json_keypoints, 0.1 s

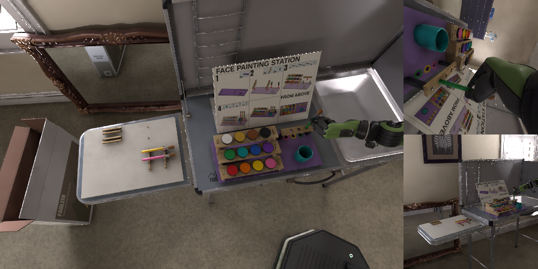R 519 -451 950, 73 -53 -43, 59 81 1, 1, tips 15 35 124, 16 56 125, 6 45 63, -10 43 56. Base. Camera 707 81 1691, 20 -35 -91, -89 -45 -2
{"arm": {"points": [431.0, -387.7, 1001.2, 513.0, -459.4, 949.9, 525.2, -442.7, 950.1], "thumb": [15.0, 34.6, 123.7], "index": [16.1, 55.5, 125.3], "middle": [6.3, 44.9, 63.1], "ring": [-9.9, 43.5, 55.7]}, "base": [0.0, 0.0, 0.000]}

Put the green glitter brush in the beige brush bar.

{"arm": {"points": [420.2, -401.6, 998.3, 512.4, -460.4, 947.8, 521.9, -442.1, 948.1], "thumb": [17.2, 50.8, 118.1], "index": [18.8, 40.1, 119.1], "middle": [6.3, 44.9, 63.0], "ring": [-9.9, 43.6, 55.8]}}
